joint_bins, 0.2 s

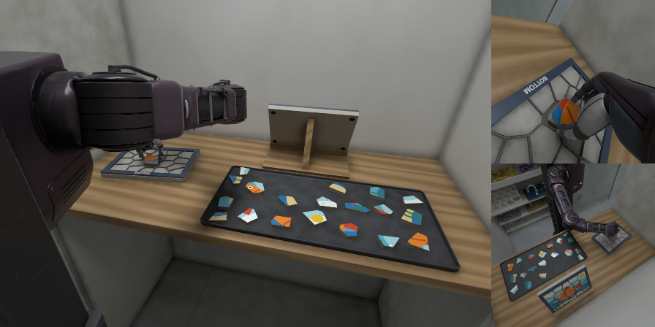R joints 74 31 -91 77 112 -55 -60, 514 -31 866, -1 2 -100, -5 100 2, 26, tips 12 12 104, 12 64 105, 5 37 53, -8 34 48, -18 34 44. Torso joints 668. Base. Camera -299 -332 1307, 87 -1 -50, -1 -100 0

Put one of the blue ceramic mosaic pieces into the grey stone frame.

128 128 128 128 128 128 128 35 128 128 128 128 128 128 128 128 128 128 128 128 128 128 128 128 128 128 128
